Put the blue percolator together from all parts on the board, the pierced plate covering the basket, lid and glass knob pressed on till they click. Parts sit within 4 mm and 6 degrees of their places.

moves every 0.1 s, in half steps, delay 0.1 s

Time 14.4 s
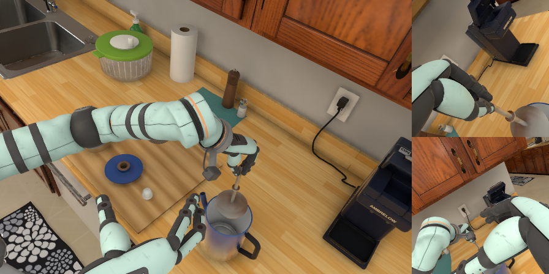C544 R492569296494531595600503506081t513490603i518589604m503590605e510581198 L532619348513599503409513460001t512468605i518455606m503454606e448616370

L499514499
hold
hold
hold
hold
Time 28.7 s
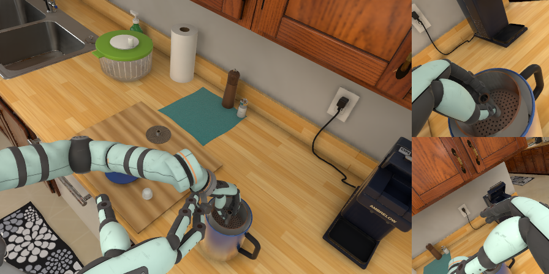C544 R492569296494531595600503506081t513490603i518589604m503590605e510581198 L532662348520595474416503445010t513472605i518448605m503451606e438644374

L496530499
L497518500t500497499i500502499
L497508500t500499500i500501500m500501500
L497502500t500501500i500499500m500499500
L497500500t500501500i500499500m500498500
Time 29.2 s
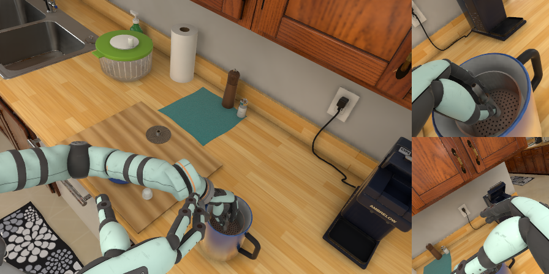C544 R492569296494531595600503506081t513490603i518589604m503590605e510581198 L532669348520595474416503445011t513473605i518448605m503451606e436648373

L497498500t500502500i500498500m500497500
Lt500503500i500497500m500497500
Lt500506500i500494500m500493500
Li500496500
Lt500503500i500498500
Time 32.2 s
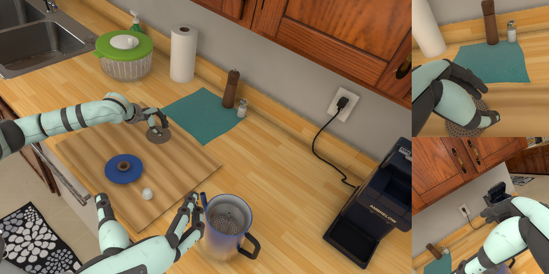C544 R491569297494531595600503506081t513490603i518589604m503590605e510581198 L482676435554583488472504404029t513481605i518440605m504440605e383653393

L473522541497488497500
L482512527499492499500
L490504513
hold
hold
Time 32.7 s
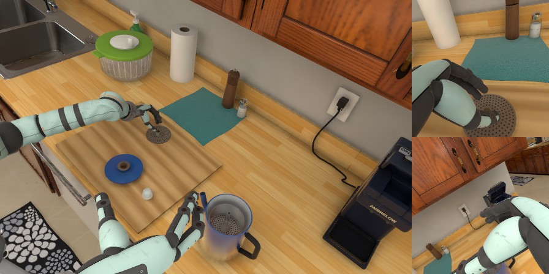C544 R491569297494531595600503506081t513490603i518589604m503590605e510581198 L477681444556582491479503402029t513481605i518440605m504440605e380654392

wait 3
L501496496
hold
hold
L499498499
L501508504503500508500
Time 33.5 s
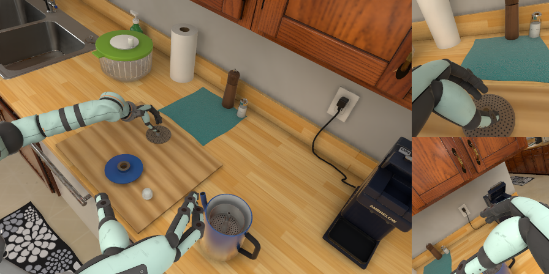C544 R491569297494531595600503506081t513490603i518589604m503590605e510581198 L477681444556582491479503402029t513481605i518440605m504440605e381654392

L503520511504500518500
L504526516504500521500
L504530513504500521500t500497500i500503500m500502500
L501532507t500494500i500505500m500504500
L499530501501498504500m500504500
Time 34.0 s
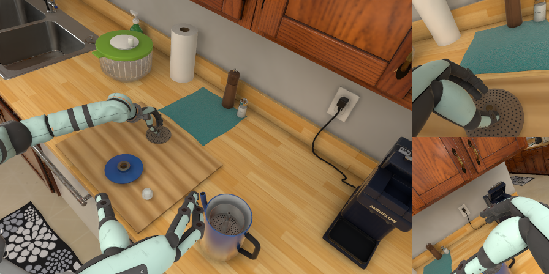C544 R491569297494531595600503506081t513490603i518589604m503590605e510581198 L478688447544590493479503402028t513481605i518441605m504441605e387654392

L497516497t500495500i500505500m500504500
Lt500496500i500505500m500504500
Lt500496500i500505500m500504500
Lt500495500i500505500m500504500
Lt499500500i500500499m500505500
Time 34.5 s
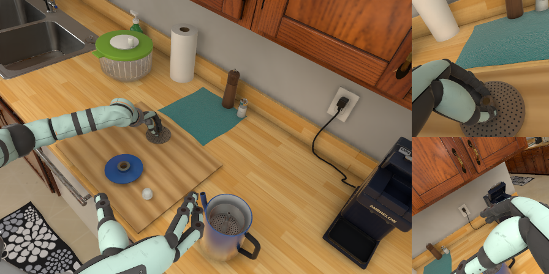C544 R491569296494531595600503506081t513490603i518589604m503590605e510581198 L478692448542590494479503402015t513475605i518448606m504447605e388655391

Li500500499
L499494499t500500499m500505500
L501472496500502500500t500496499m500499500
L506444489500504500500t500491498i500503499m500500499
L514426469501508501500t500492498
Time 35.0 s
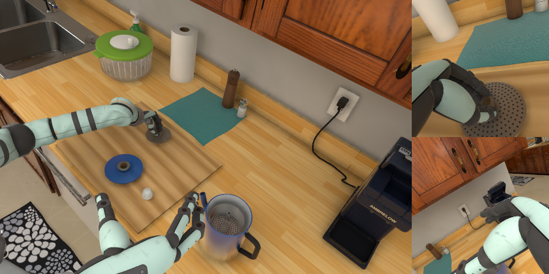C544 R491569297494531595600503506081t513490603i518589604m503590605e510581198 L478690447542591494479503402013t513475605i518448605m504451606e388654392

L525420449501514501500t500494499i500503500
L532420436501518501500t501496499m500502499
L535424433501518501500t501495499i499504499
L539430429500518500500
L541436425500520500500m500503499
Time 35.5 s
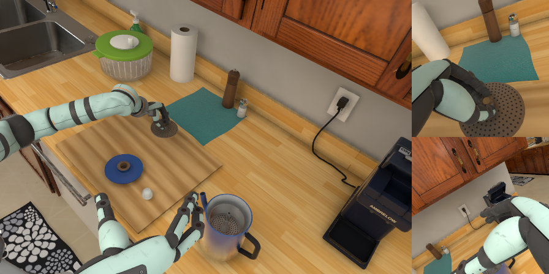C544 R491569296494531595600503506081t513490603i518589604m503590605e510581198 L485671434540591490467504406012t513473605i518448606m504450605e390649395

L541442422501520501500
L541448419500520503500t501494498
L542456415499520501500
L545462412500520500500
L546468411501520501500
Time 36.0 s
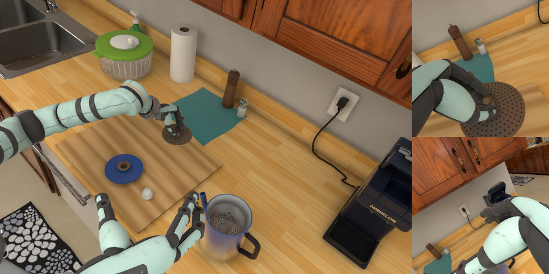C544 R491569296494531595600503506081t513490603i518589604m503590605e510581198 L497656413536592484450504414012t513473605i517448605m503450605e399645395

L548474409501520501500
L548482409500518500500
L548488409500518500500
L548490409500520503500
L546492408500520503500
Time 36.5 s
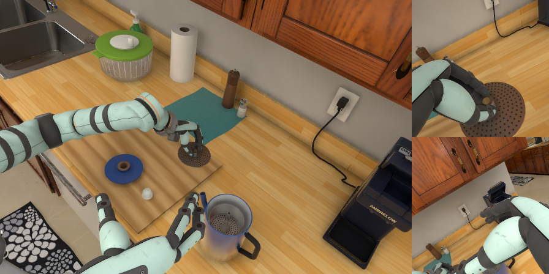C544 R491569296494531595600503506081t513490603i518589604m503590605e510581198 L510651388532592479435505424012t513473604i517448605m503450605e414643391

L546492408500518500500
L548492409500518500500
L548492409500518500500
L545494412500518500500
L539496421500516500500
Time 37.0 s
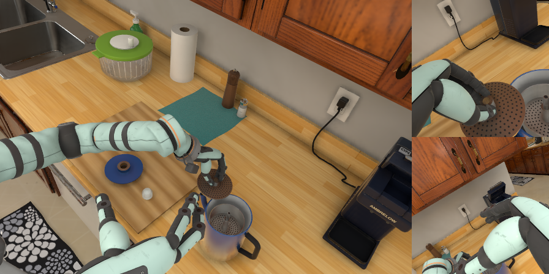C544 R491569296494531595600503506081t513490603i518589604m503590605e510581198 L524650363526593474423504436012t513473604i517448605m503450605e430642382

L531500435500512500500t499495499m500501500
L518510459500508500500t499496499
L507518482
L500514494i500503499
Lt501495499
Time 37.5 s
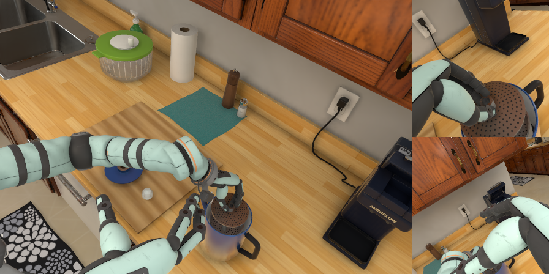C544 R492569296494531595600503506081t513490603i518589604m503590605e510581198 L532652348522593472417503444012t512473604i517448605m503450605e439642374

hold
hold
hold
hold
L497498503
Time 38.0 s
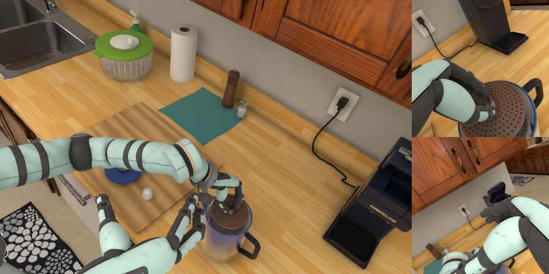C544 R492569296494531595600503506081t513490603i518589604m503590605e510581198 L532653348522593472417503444012t512473605i517448605m503450605e439642374

L496498504
hold
hold
hold
L497498497500502497500
L496500496500502494500
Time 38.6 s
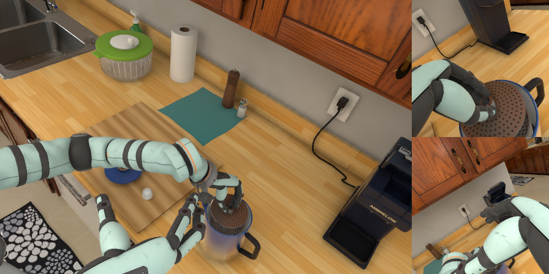C544 R492569296494531595600503506081t513490603i518589604m503590605e510581198 L532654349523593472417503444012t512473605i517448605m503450605e438642375

L494504497499500496500
L496506499
L497506500
L497506500
L497508500
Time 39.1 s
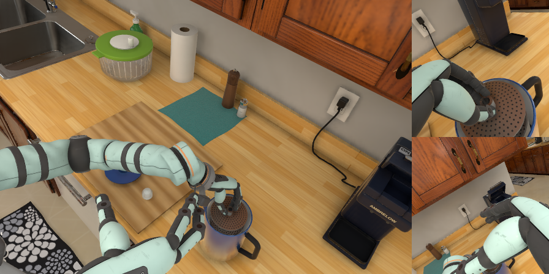C544 R491569296494531595600503506081t513490603i518589604m503590605e510581198 L532656348525592471417505445012t512473605i517448605m503450605e437644375

L497510500
L497516500
L497522500
L497520500
L497514500t501497499i500502499
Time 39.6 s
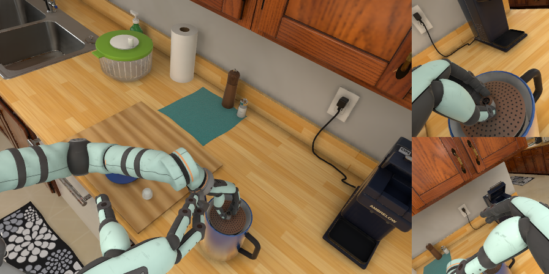C544 R491569296494531595600503506081t513490603i518589604m503590605e510581198 L532661348525593471417505445012t512473605i517448605m503450605e436647374

L497510500t500499500i500501500m500501500
Lt500501500i500499500m500499500
L499500499t500501500i500499500m500498500
Lt500502500i500498500m500497500
Lt500502500i500497500m500497500
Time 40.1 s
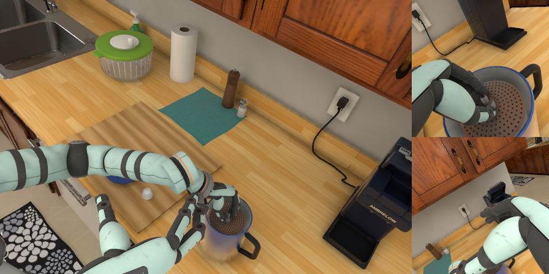C544 R491569296494531595600503506081t513490603i518589604m503590605e510581198 L532663348525592471417505445015t512475605i518447605m503449605e435648374

Lt500505500i500494500m500493500
Li500496500
hold
L497490500
L497466500
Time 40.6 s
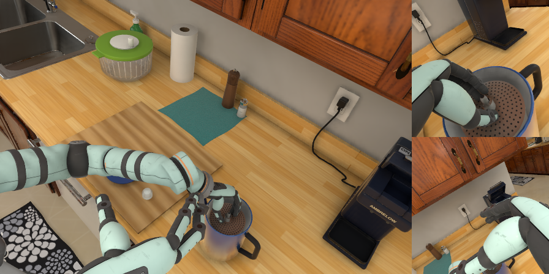C544 R492569296494531595600503506081t513490603i518589604m503590605e510581198 L532663348525593471417505445026t512480605i518442605m503442605e435648374

L492442503t501503500i500497500m500498500
L476434513500496500500t501508500i500492500m500492500
L458444526499492499500t500511500i500489500m500489500
L435472543499486499500t500509500
L415502557497482500500
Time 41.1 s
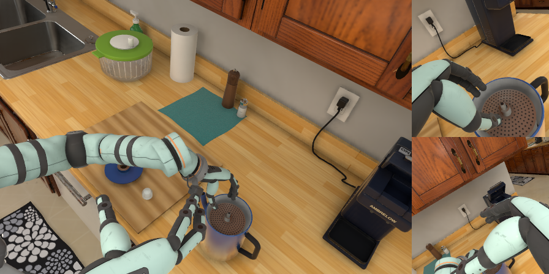C544 R492569296494531595600503506081t513490603i518589604m503590605e510581198 L526650352527592472419505441042t513488605i518433605m503433605e434643378

L408516561496482499500
L408520561496482499500
L410522560497480500500
L410524557497480500500
L410528557497480500500
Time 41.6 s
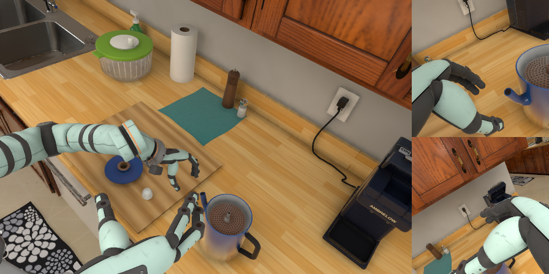C544 R491569296493531595600503506081t513490603i518589604m503590605e510581198 L502655368533591474431505427048t513491605i518430605m503430605e412649389

L411532558497482500500
L413536557497482500500
L414540556497480500500
L415542554496480499500
L417544553496480499500
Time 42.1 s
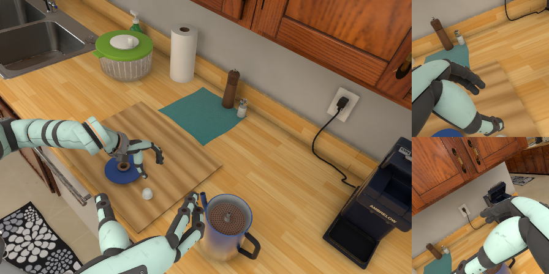C544 R491569296493531595600503506081t513490603i518589604m503590605e510581198 L478665384539589478446503416048t513491605i518430605m503430605e384652393

L418546551497482500500e402506479
L422546550497482500500
L430540546497482500500
L441534537499486501500
L456526527500490500500
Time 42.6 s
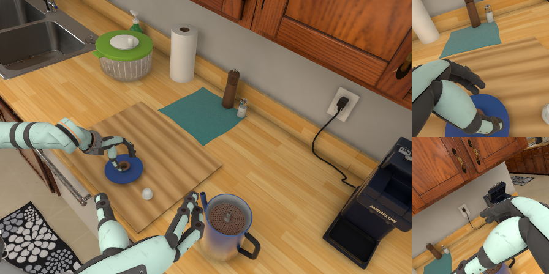C544 R491569296494531595600503506081t513490603i518589604m503590605e510581198 L458677398543588482460500408048t513491605i518430605m503430605e358653388

L470516519500492500500
L484506507
L496500501
hold
L499496499
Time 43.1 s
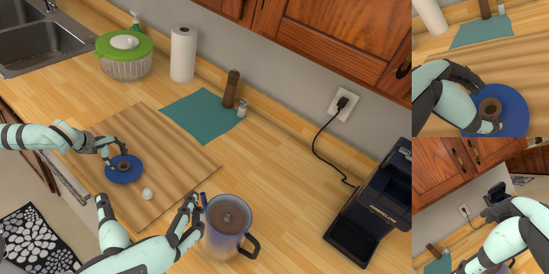C544 R491569297494531595600503506081t513490603i518589604m503590605e510581198 L453681401544588483464500407048t513491605i518430605m503430605e351652384

L499498499501500501500
L501502499503500508500
L504506501506500514500
L507510504509500523500
L509514506510500527500
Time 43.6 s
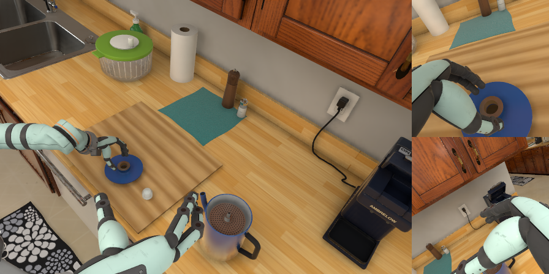C544 R491569296494531595600503506081t513490603i518589604m503590605e510581198 L453682402537592486464500407048t513491605i518430605m503430605e353652386

L509512506511502525500
L506512506510502524500
L504514504507500521500
L504516501506500514500t500496500i500503500m500504500
L501520499503500508500t500494500i500505500m500505500
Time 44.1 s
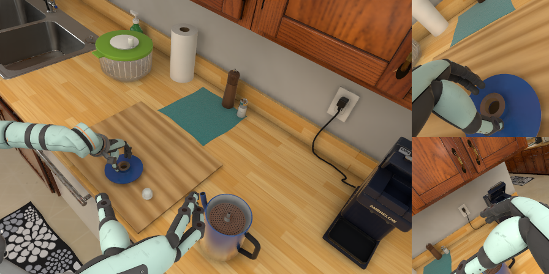C544 R491569296494531595600503506081t513490603i518589604m503590605e510581198 L455687404515599494464500407048t513491605i518430605m503430605e364652390

L499522499i500505500m500505500
L499512499t500495500i500505500m500505500
Lt500496500i500505500m500505500
Lt500496500i500504500m500505500
Lt500501500i500504500m500505500
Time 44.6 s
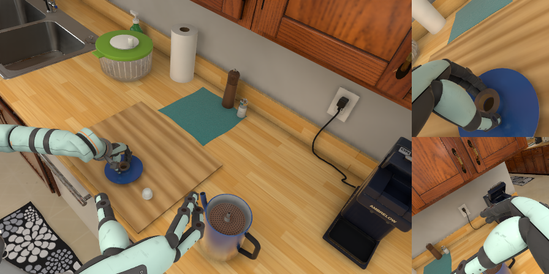C544 R491569296494531595600503506081t513490603i518589604m503590605e510581198 L455691404513599495464500407035t513485605i518438605m503437605e366654390

Lt500499500i501500500m500501500
Lt500493498i500502499m500501499
Lt501486497i500505499m500502499
Lt501483497i499508499m500504499
Lt501486498m500505499
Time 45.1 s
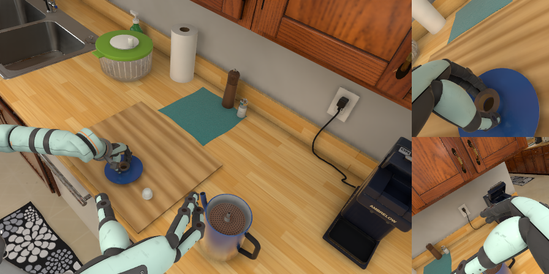C544 R491569296494531595600503506081t513490603i518589604m503590605e510581198 L455691404513599495464500407033t513484604i518438605m503438605e366654390

hold
Li500509498
L500498497
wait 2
L499494499
L501470499
L504442496501504499500
L511418489501508499500
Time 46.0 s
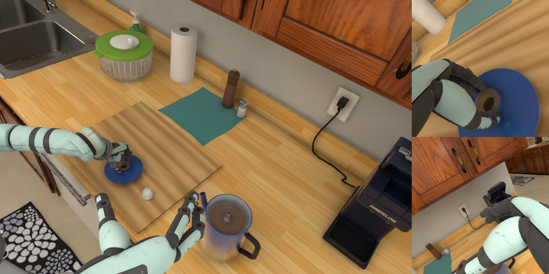C544 R491569297494531595600503506081t513490603i518589604m503590605e510581198 L455689404513599494464499407032t513484605i518439605m503439605e366653390

L520404483500512500500
L531402474500516500500
L541408467500520500500
L554418460500522500500
L563428453500522500500
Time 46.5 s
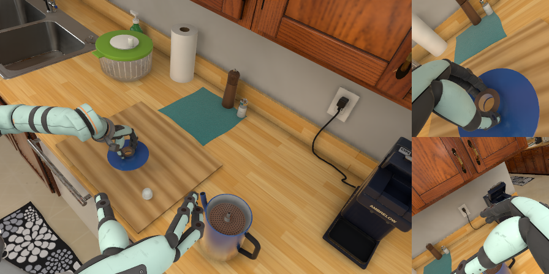C544 R491569296494531595600503506081t513490603i518589604m503590605e510581198 L462666399513599493452500412032t513484605i518439605m503439605e374642397

L570442446500520500500
L575456444500520500500e593494497
L579468440500520500500e598504487
L580476436499520499500
L580484436499520499500
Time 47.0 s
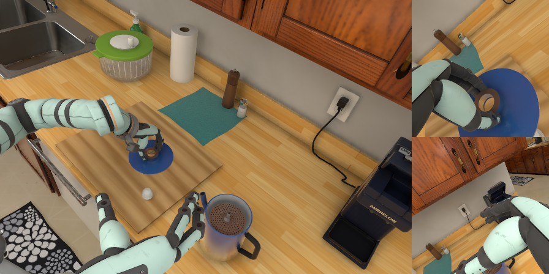C544 R491569297494531595600503506081t513490603i518589604m503590605e510581198 L482652385510599491436500423032t513484605i518439605m503439605e399638397

L580490439500518497500
L582494437500518497500
L582494437501518499500e585506454
L582494437500518500500e580506450
L582494437499518499500
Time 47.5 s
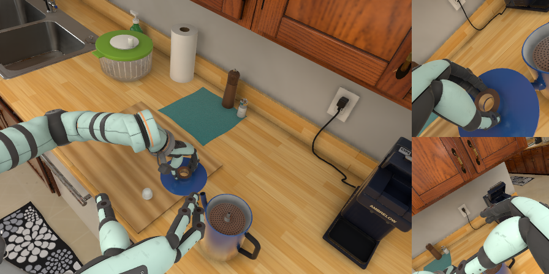C544 R491569296494531595600503506081t513490603i518589604m503590605e510581198 L505650368508599490423500436032t513484605i518439605m503439605e423638388

L580494439500518497500
L577494442500516497500
L570498449500514497500
L556502457500512497500
L535512473499508496500
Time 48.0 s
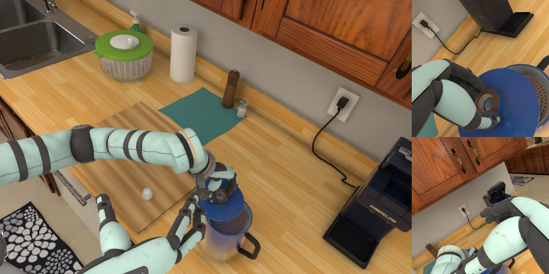C544 R492569296494531595600503506081t513490603i518589604m503590605e510581198 L527649352506599489414499449032t513484605i518439605m503439605e442635374

L516520490
L501516499499502499500
hold
hold
hold
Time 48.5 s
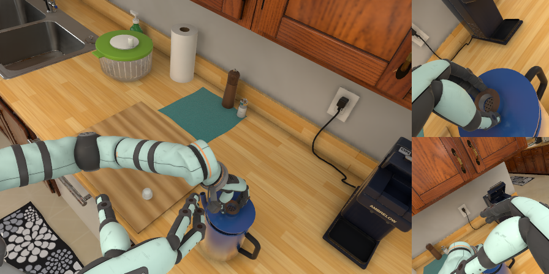C544 R492569296494531595600503506081t513490603i518589604m503590605e510581198 L533653348506599488412500453032t513484605i518439605m503439605e445636370

hold
hold
hold
L494496503
Lt500486497m501505499
hold
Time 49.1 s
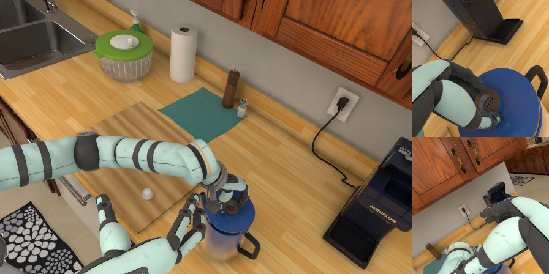C544 R492569296494531595600503506081t513490603i518589604m503590605e510581198 L532653349506599488412500452032t513484605i518439605m503439605e445636370

hold
L499502499
L499508499
L497508500
L497508500
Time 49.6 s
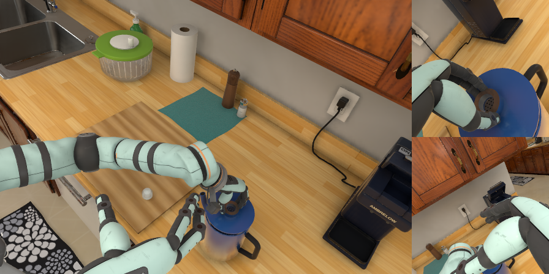C544 R492569296494531595600503506081t513490603i518589604m503590605e510581198 L533654348506599487412500452032t512483605i518439605m504438606e444637370

L497508500
L497506500
L497508500
L496510501
L496508501
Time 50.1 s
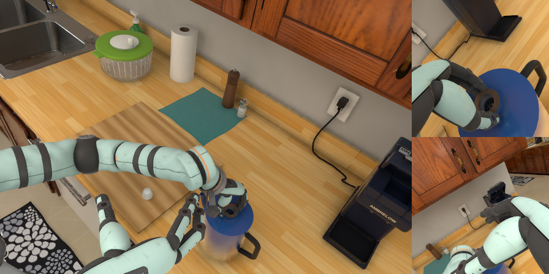C544 R491569296494531595600503506081t513490603i518589604m503590605e510581198 L533657348506599488412500453032t512484605i518439605m504438605e444639370

L497510500t502486497
L497514500
L497518500
L497520500
L497524500
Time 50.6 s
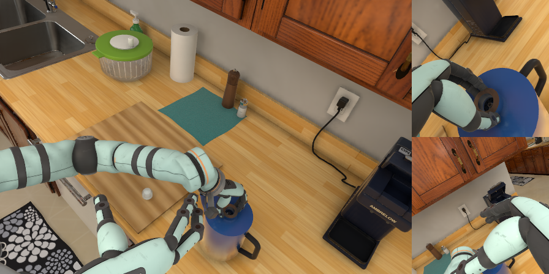C544 R491569296494531595600503506081t513490603i518589604m503590605e510581198 L532658348508599488412501453032t512483604i518439605m504438604e443639370

hold
hold
L499518501
L499514501
L499510501
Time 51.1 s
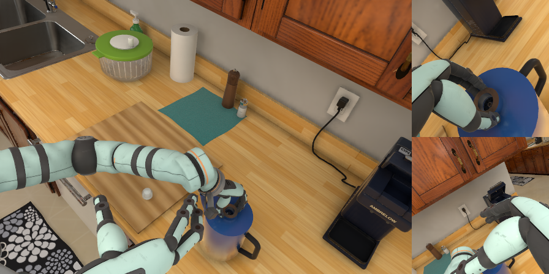C544 R491569296494531595600503506081t513490603i518589604m503590605e510581198 L532658348507599488412501453032t513483604i518439605m504438604e443640370

L499508501t501490498i499506499m500504500
L497506500t500496500i500502500m500501500
L497504500t500499500i500499500m500499500
Lt500501500i500498500m500498500
Lt500501500i500498500m500497500
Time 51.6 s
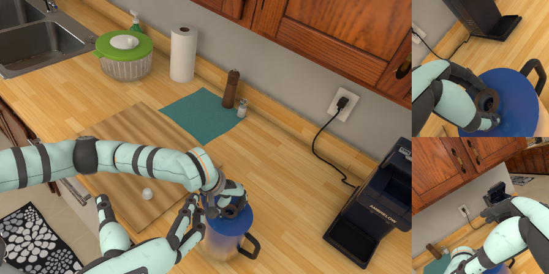C544 R492569296494531595600503506081t513490603i518589604m503590605e510581198 L533658349507599488412500453034t512485604i518438605m504439604e444639370

Lt500502500i500497500m500496501
Lt500506500i500494500m500492501
Lt500508500m500491501
Lt500508500i500496500m499489502
Lt500507500m499489502
L499496501m499489502
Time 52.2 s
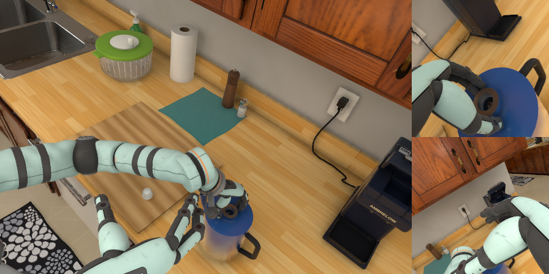C544 R491569296494531595600503506081t513490603i518589604m503590605e510581198 L532658348507599488412500453046t512491604i518431605m504434604e444639370

L497474503t501500500m499488502
L490454507497498500500t500495500i500502500m500500501
L461456520494492494500m500504500
L428472533491488492500t500491500i499505500m500507499
L410492543489484489500t500498500i500501500m500502499
